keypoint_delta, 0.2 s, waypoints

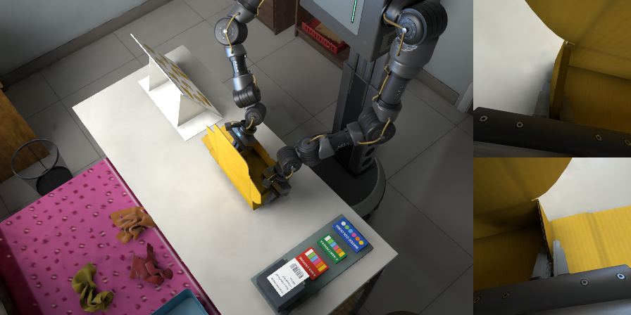R -131 1495 980, -50 80 -33, -54 0 84, 6. L -2 1500 777, -41 87 -27, -55 0 84, 9. Base. Camera 1522, -6 84 54, 100 7 0

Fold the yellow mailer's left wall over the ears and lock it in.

R501504502507496483489497510 L500505500504498489494498504 B500500500
